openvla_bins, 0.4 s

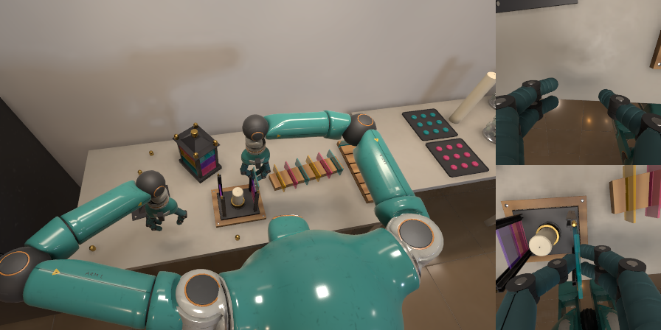R 27 36 934, 3 59 81, 98 -17 9, 0, tips 0 -9 144, 12 7 146, -12 7 146. L -258 190 883, -4 60 80, 98 -13 14, 46, tips 0 32 145, 12 -31 147, -12 -31 147. Base. Camera 953, 3 -59 -80

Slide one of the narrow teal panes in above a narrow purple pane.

127 139 143 128 128 128 0 128 128 128 128 128 128 128 128 128 128 128 128 128 128 128 93 128 128 128 128 128 128 128 128 128 128 128 128
